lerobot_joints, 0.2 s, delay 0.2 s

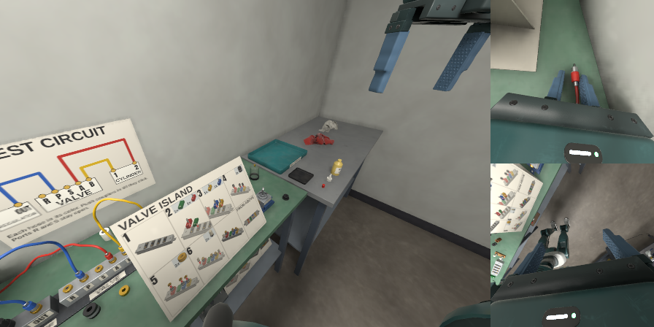R joints -10 139 39 86 -41 108 -154, 366 -311 1400, 0 0 -100, 0 -100 0, 110. L joints 49 74 -84 63 -129 65 115, 332 727 867, -17 62 -77, 97 25 -1, 29. Torso joints 490. Base. Camera 117 -11 1437, 83 -11 -55, -13 -99 0
{"right_j1.pos": -10.5, "right_j2.pos": 138.8, "right_j3.pos": 38.6, "right_j4.pos": 85.9, "right_j5.pos": -40.7, "right_j6.pos": 108.2, "right_j7.pos": -153.6, "right_grip.pos": 100, "left_j1.pos": 48.7, "left_j2.pos": 73.8, "left_j3.pos": -84.0, "left_j4.pos": 62.9, "left_j5.pos": -129.1, "left_j6.pos": 64.7, "left_j7.pos": 114.7, "left_grip.pos": 26, "t1.pos": 490.1, "forward.pos": 0.0, "left.pos": 0.0, "turn_left.pos": 0.0}

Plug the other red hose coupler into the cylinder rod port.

{"right_j1.pos": -10.6, "right_j2.pos": 139.1, "right_j3.pos": 38.7, "right_j4.pos": 85.9, "right_j5.pos": -40.6, "right_j6.pos": 108.2, "right_j7.pos": -153.5, "right_grip.pos": 100, "left_j1.pos": 49.0, "left_j2.pos": 69.4, "left_j3.pos": -84.1, "left_j4.pos": 56.2, "left_j5.pos": -130.7, "left_j6.pos": 67.1, "left_j7.pos": 116.8, "left_grip.pos": 24, "t1.pos": 490.1, "forward.pos": 0.0, "left.pos": 0.0, "turn_left.pos": 0.0}
